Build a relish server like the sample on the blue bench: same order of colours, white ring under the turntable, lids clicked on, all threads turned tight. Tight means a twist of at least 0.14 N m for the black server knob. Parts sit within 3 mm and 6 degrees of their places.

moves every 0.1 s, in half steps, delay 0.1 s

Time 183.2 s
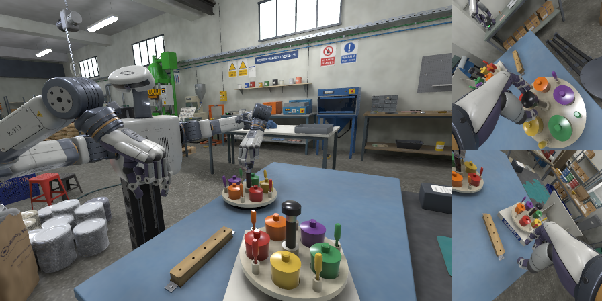C513 R459545355501600500600499505021t515521624i515573626m507543574r490540566l479539560e361530363 L518565459501600500546499589046t515484624i523422626m507423625r490460564l478460559e530532559

L500500500497402500500
L500498500497404500500
L499498499499402501500e512480475
L499498499499398501500l501501501
L500500497500398500500
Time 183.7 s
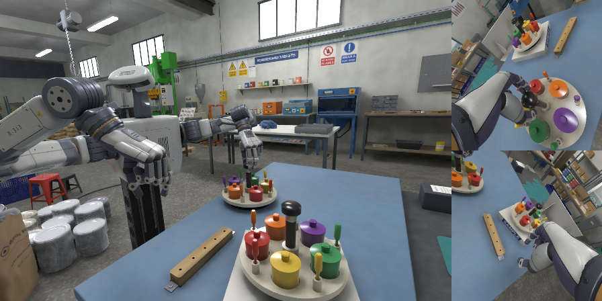C513 R459545355501600500600499505021t515521624i515573626m507543574r490540566l479539560e361530363 L518566460500600500458500591046t515484624i523423626m507423625r490460565l478460559e529531562

L500500497500394500500e528448400
L500498497501398499500
L500498500501426499500
L500500500501466499500
hold
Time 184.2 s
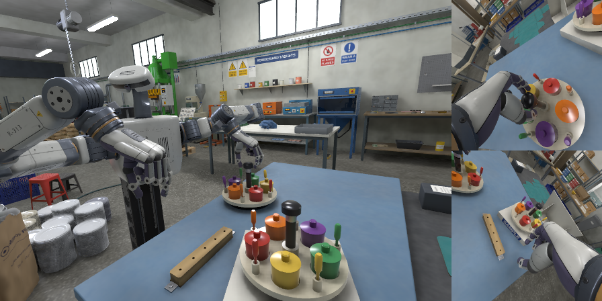C513 R459545354500600500600500505021t515521624i515573626m507543574r490540566l479539560e361530363 L518565459500600499404501528046t515484624i523423626m507423625r491460566l479461560e534521540

hold
Lt500498500i500503500m500502500
Lt500490500i500505500m500510500
L500502500i500506500m500507500
Lt500496500i500506500
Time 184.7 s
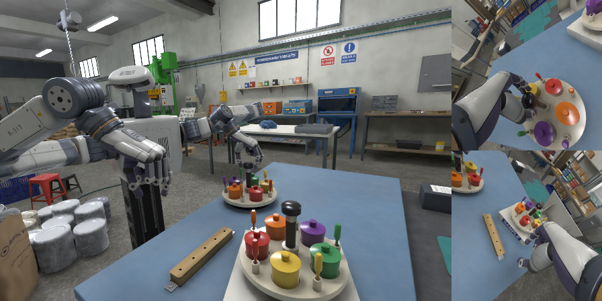C513 R459545355501600500600499505021t515521624i515573626m507543574r490540566l479539560e361530363 L518565459501600499403501524041t515482624i523425626m507426625r491460566l479461560e535520538

Lt500499500i500503500
L500502500500510500500t500492498i500503499m499505499l500499499
L500502500500524500500t501483496i500506498m499508497r500500497l500500497
L500502500500550500500t501479495i499508498m499510497
L500500500500578500500i499508498r500500497l501500497
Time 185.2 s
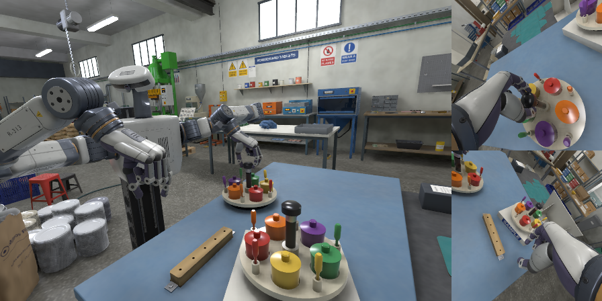C513 R459545354501600500600499505021t515521624i515573626m507543574r490540566l479539560e361530363 L518566459501600499405501532033t516478624i523430625m506430625r491460565l479461559e534521541

L501500501500592500500t500480495i499508498m500510497r500500497l501499497
L501500501501598499500
L501500501501600499500r500500497l500500498
L500500500500600500500r499500497l500500498
L503500500500600500500
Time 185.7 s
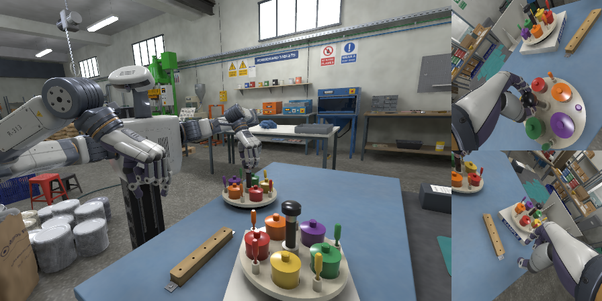C513 R459545355501600500600499505021t515521624i515573626m507543574r490540566l479539560e361530363 L518566459501600501457500590032t516478624i523430625m506430625r491460560l479460555e529530561

L503500500500598500500t499480495r500499498l500499498
L501500499500598500500
L501500499500598500500
L501500499501600501500t498480495r499499499l500499499
L501500499501600501500
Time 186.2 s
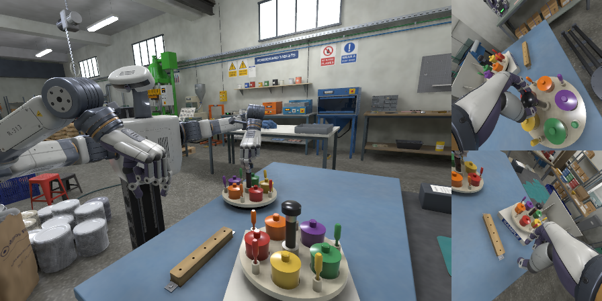C513 R459545355501600500600499505021t515521624i515573626m507543574r490540566l479539560e361530363 L518566460503600500543499590032t517477624i524430625m506430625r491459557l479459552e530533560

L501500499501598501500
L500500497500600500500i499509498r500498499
L500500497501600499500
L500500497503600500500
L499500499503600500500
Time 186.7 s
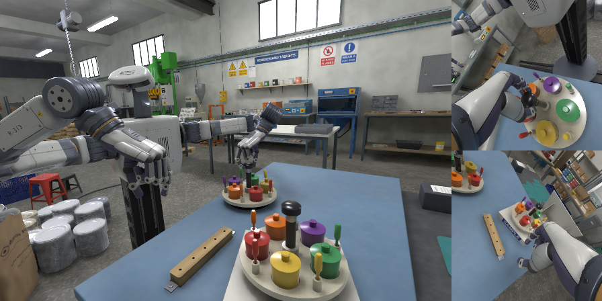C513 R459545355500600500600500505021t515521624i515573626m507543574r490540566l479539560e361530363 L518566460502600498597499522032t516477624i524430625m506430625r490458556l478459551e536534541

L499500499503600500500
L497498497501584499500
L497498497501548499500
hold
Lt497480495
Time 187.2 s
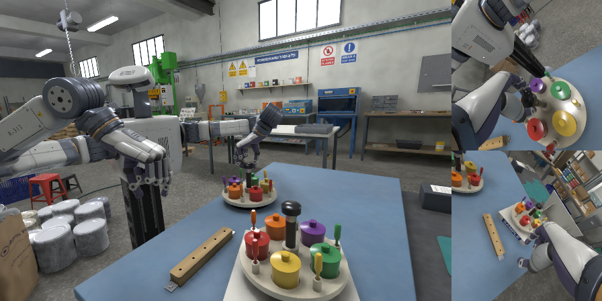C513 R459545355500600500600500505021t515521624i515573626m507543574r490540566l479539560e361530363 L518566460500600497587499451032t516478624i524431625m506430625r490457556l478459551e538535523

hold
L497498497504500499500t498488497i499505499m500506498e499486496
L500498497t500498500i500501500m500501500e499478496
L500496497506484500500t501502500i500498500m500498500e498474507
L500498500504446499500t500504500i500496500m500497500e497470542
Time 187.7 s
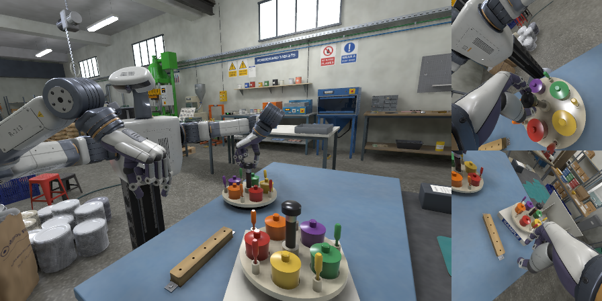C513 R459545355500600500600500505021t515521624i515573626m507543574r490540566l479539560e361530363 L518566460500600499587499450033t516478624i524430625m506429625r490457556l478459551e538533522

L500500500501412499500t500506500i500494500m500494500r500501501l500501501
L501498501499398499500t499505500i500494500r500503503l500501504
L500498503500396500500t499502500i500497500r500502506l500501503
L499498501500394500500l501501506
L499498501499392499500r500500503
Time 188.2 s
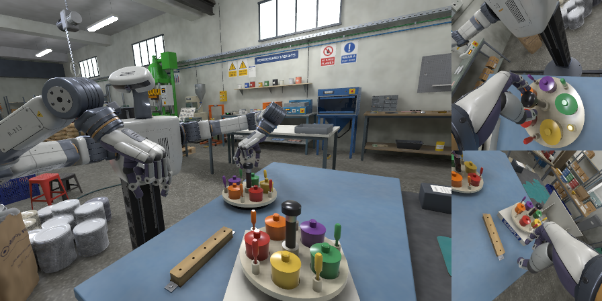C513 R459545355501600500600499505021t515521624i515573626m507543574r490540566l479539560e361530363 L519565460501600501598499519046t515484625i524423625m506423625r490460559l478460554e536531539

L500498500497394500500r500500502l501501504
L500498500497394500500r500500502e471500579
L499500501499394499500r500500502
L497500500499396499500r500500502
L497500500497396500500r500500502
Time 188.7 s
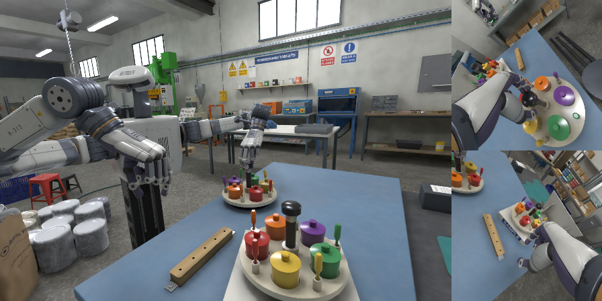C513 R459545355501600500600499505021t515521624i515573626m507543574r490540566l479539560e361530363 L519565460501600502541498591046t515484625i524423625m506423625r490460564l479461559e530532560

L499498499499400499500
L499500499499400499500
L499500499499400499500e516478465
L500500500499398499500
L501498499501396499500e530456413
